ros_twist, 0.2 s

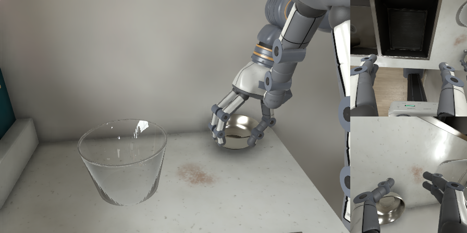R 610 -158 94, 32 8 -94, 91 23 33, 60, tips 0 -39 146, 12 38 146, -12 38 146. L 652 158 290, 0 0 -100, 0 -100 0, 126, tips 0 75 145, 12 -74 147, -12 -74 147. Camera 765 340 405, -7 -89 -46, -100 9 -3

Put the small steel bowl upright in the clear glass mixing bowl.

right_twist: {linear: {x: 0.005, y: -0.123, z: 0.049}, angular: {x: 0.01, y: 0.00, z: -0.20}}
right_gripper: {position: 0.060}
right_thumb: {thumb_x: 0.000, thumb_y: 0.000, thumb_z: 0.000}
right_index: {index_x: 0.000, index_y: 0.000, index_z: 0.000}
right_middle: {middle_x: 0.000, middle_y: 0.000, middle_z: 0.000}
left_twist: {linear: {x: 0.000, y: 0.000, z: 0.000}, angular: {x: 0.00, y: 0.00, z: 0.00}}
left_gripper: {position: 0.126}
left_thumb: {thumb_x: 0.000, thumb_y: 0.000, thumb_z: 0.000}
left_index: {index_x: 0.000, index_y: 0.000, index_z: 0.000}
left_middle: {middle_x: 0.000, middle_y: 0.000, middle_z: 0.000}
